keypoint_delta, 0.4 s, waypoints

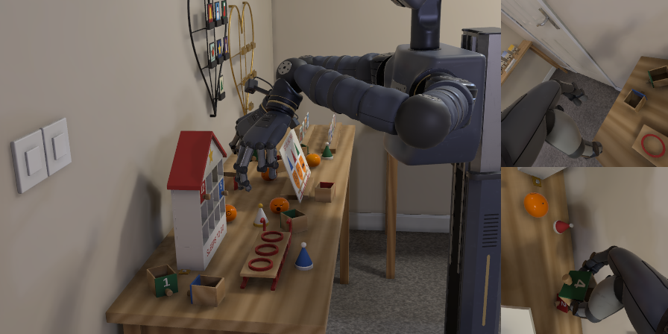R -24 504 1839, -9 84 53, -93 12 -35, 45, tips 14 16 124, 23 76 125, 6 76 125, -10 43 56, -22 42 51. L 1 399 1240, 0 100 0, 65 0 76, 72, tips 15 -3 124, 24 -90 125, 7 -90 125, -10 -40 66, -21 -39 59. Base. Camera 667, -1 29 96, 100 4 0

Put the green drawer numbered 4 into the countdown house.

R533505353437500499479497482t501517497i499491499m500491498r500500500l500500500 L500500500t500500500i500500500m500500500r500500500l500500500 B500500500
